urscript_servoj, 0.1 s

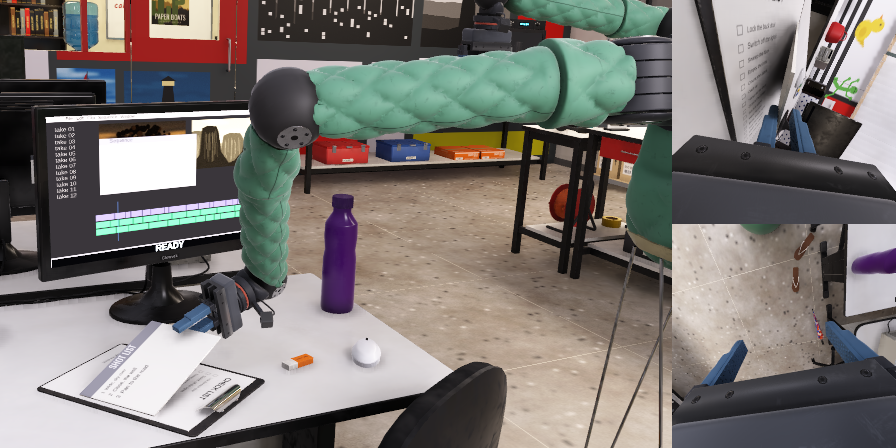R joints 99 24 -84 103 100 -97 80, 702 58 1245, 0 0 -100, 0 100 0, 110. L joints 78 75 -126 95 36 -103 66, 493 843 809, -31 90 -31, -20 26 95, 17. Torso joints 756. Camera -815 1244 1377, 85 -46 -25, -46 -89 5
servoj([1.7301, 0.4193, -1.4679, 1.8055, 1.7460, -1.6957, 1.4046]) # right
rq_move(0) # right
servoj([1.3650, 1.3139, -2.2003, 1.6511, 0.6217, -1.7945, 1.1514]) # left
rq_move(214) # left
set_torso([0.756])

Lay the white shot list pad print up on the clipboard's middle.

servoj([1.3641, 1.3142, -2.1992, 1.6518, 0.6223, -1.7915, 1.1541]) # left
rq_move(215) # left
